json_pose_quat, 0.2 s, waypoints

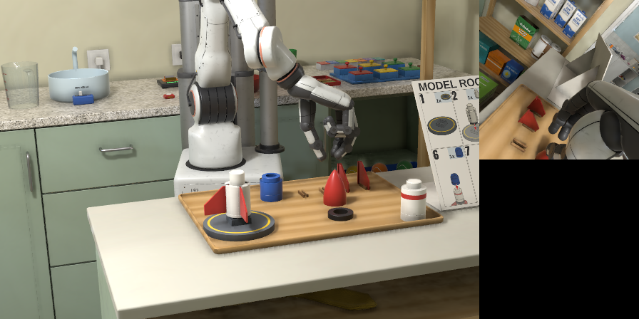R 476 281 117, 2 8 -100, -26 96 7, 14, tips 21 49 177, 33 84 178, 9 84 178, -14 57 93, -30 55 85. Base. Camera 2207 110 602, -96 -2 -28, -1 100 -3
{"arm": {"position": [0.476, 0.281, 0.117], "rotation": [0.016, -0.131, 0.991, 0.038], "gripper": 0.014, "thumb": [0.021, 0.049, 0.177], "index": [0.033, 0.084, 0.178], "middle": [0.009, 0.084, 0.178], "ring": [-0.014, 0.057, 0.093], "little": [-0.030, 0.055, 0.085]}, "base": [0.000, 0.000, 0.000]}

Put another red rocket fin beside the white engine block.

{"arm": {"position": [0.442, 0.309, 0.106], "rotation": [0.005, -0.132, 0.990, 0.040], "thumb": [0.022, 0.049, 0.177], "ring": [-0.014, 0.057, 0.094]}}
